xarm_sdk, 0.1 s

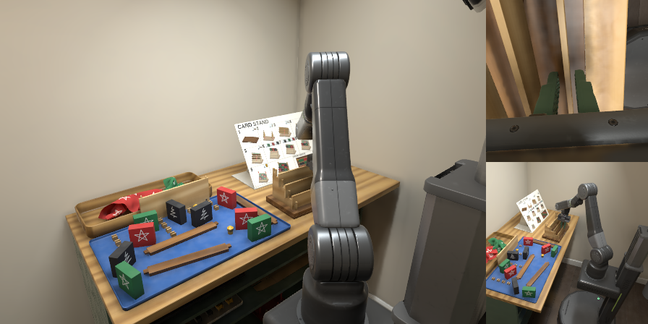R 432 -392 81, 0 0 -100, -100 7 0, 18. Base. Camera -268 495 618, 75 -56 -36, -60 -80 -2
arm.set_servo_cartesian([431.9, -392.5, 80.7, 179.9, 0.0, -94.3])
arm.set_gripper_position(139)
base.move(0.0, 0.0, 0.0)

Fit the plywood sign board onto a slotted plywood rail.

arm.set_servo_cartesian([436.4, -384.8, 117.9, 179.9, -0.1, -94.3])
base.move(-0.1, 0.1, 0.0)
